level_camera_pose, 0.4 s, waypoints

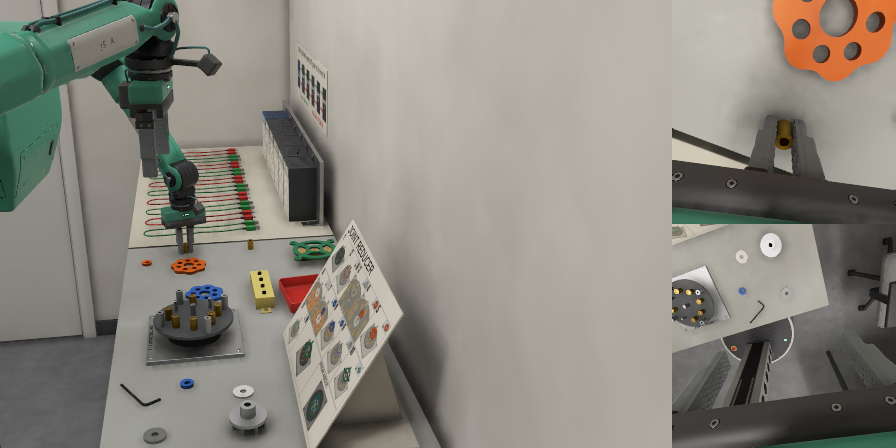R -268 333 1113, 0 100 0, 6 0 -100, 110. L -401 831 1911, 0 100 0, -89 0 -45, 15. Base. Camera 843, 0 37 93, 100 -1 0
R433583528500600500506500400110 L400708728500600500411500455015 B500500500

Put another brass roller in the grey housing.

L401694718499600499411499455000
